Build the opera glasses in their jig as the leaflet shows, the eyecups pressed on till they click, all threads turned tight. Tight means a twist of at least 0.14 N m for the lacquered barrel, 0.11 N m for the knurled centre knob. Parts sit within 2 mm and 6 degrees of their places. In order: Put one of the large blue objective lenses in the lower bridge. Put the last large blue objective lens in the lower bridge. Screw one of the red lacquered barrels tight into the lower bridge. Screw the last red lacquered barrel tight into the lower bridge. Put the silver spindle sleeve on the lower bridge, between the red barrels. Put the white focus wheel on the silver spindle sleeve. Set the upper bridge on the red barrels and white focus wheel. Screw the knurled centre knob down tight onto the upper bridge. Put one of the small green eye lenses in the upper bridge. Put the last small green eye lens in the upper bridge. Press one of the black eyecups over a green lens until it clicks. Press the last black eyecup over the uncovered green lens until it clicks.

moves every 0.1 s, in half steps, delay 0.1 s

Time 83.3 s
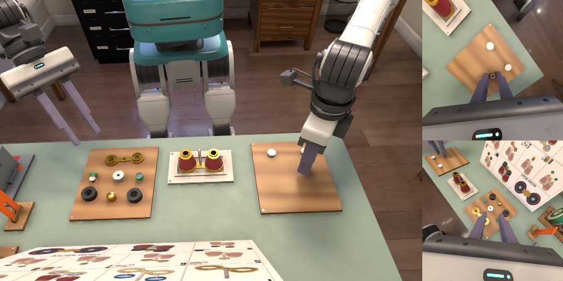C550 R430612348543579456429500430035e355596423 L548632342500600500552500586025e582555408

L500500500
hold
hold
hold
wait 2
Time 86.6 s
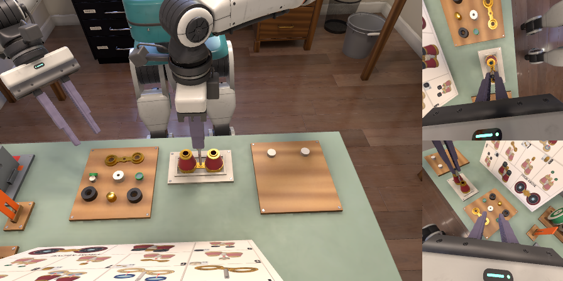C550 R430612348543579456429500430035e355596423 L489616347500600500500500600011e550548390

L500526500
L500538500
L500548500
L498548500
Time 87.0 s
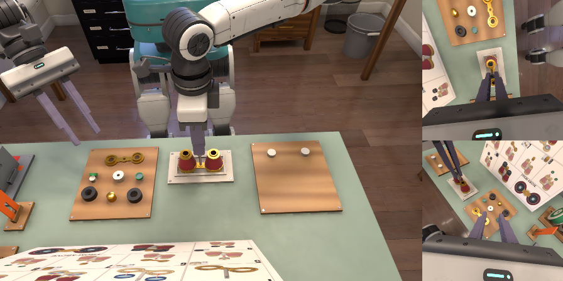C550 R430612348543579456429500430035e355596423 L489622347500600500500500600011e550551390

L500536500
L500522500
L500512500
L500504500500500500510
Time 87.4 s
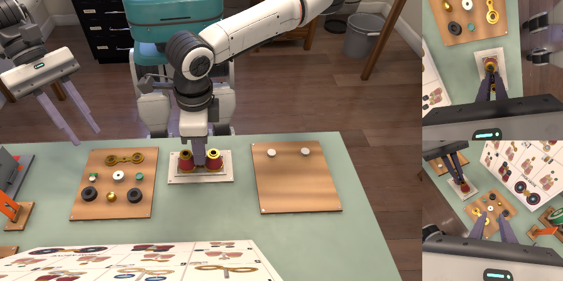C550 R430612348543579456429500430035e355596423 L489631347500600500500500600011e549555390

L500500500500500500508
hold
hold
hold
hold
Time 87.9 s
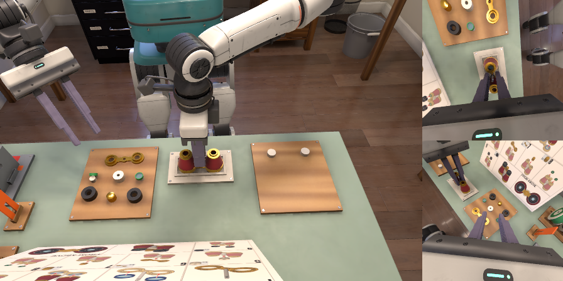C550 R430612348543579456429500430035e355596423 L489631347500600500500500600018e549555390

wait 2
R510504491 L502484500
R524512480500498500500 L504464499500498502500
R542520468500496498500 L515442501501494504500
R552528459 L528430504500488510515
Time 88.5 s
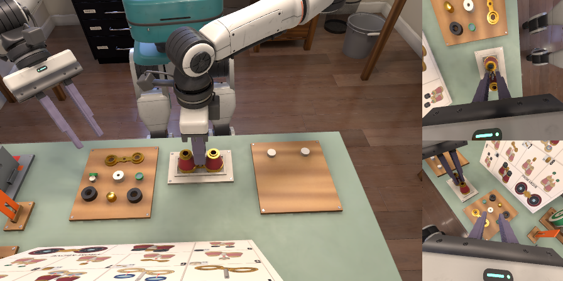C550 R433613346544579456429500429035e357597421 L489627347500600500499500600019e550554390

R549536462498498499500 L553438506498478517500
R538542471498498499500 L576454509497468523500
R523538484498498499500 L587474511497464530500
R509528496 L591492510495462530500
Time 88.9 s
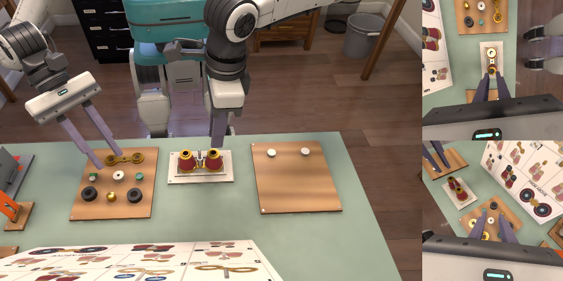C550 R443621337546578457431500428035e366602416 L500614348488599497483501599021e567550397

R502516500 L593498511490460529500
R500506500 L595498511488460529500
L597498510486460528500
L597498510485460526500
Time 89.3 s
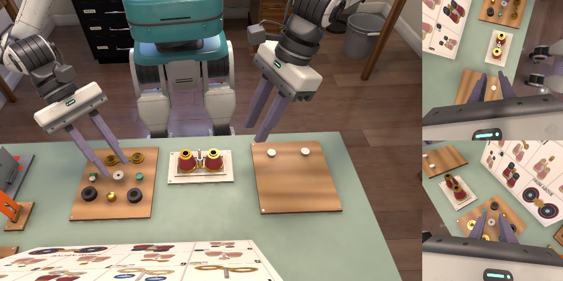C550 R444625337546577457431500427035e366603417 L518613350470594485458501591034e591554419

L592498509483462524500
L584498509482466521500
L563498508487474515500
L540498505492482510500
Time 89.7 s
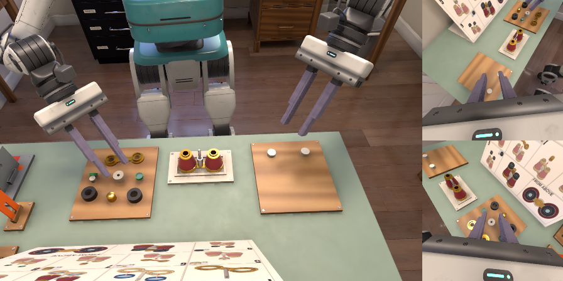C550 R444625337546577457431500427035e366603417 L541612353460583461431500572034e604555445

L518500500495492505500
L506500499498498500500
L502500500
hold
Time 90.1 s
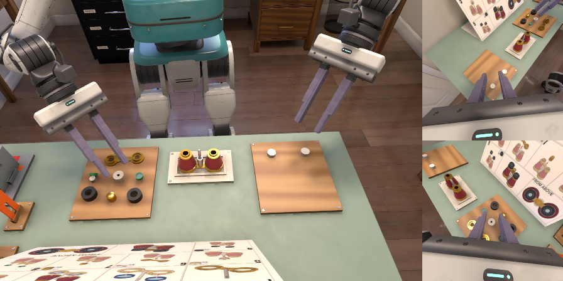C550 R444625337546577457431500427035e366603417 L546612353459579454425500566034e605554453

R500502500
R500512500
R500524500
R500530500
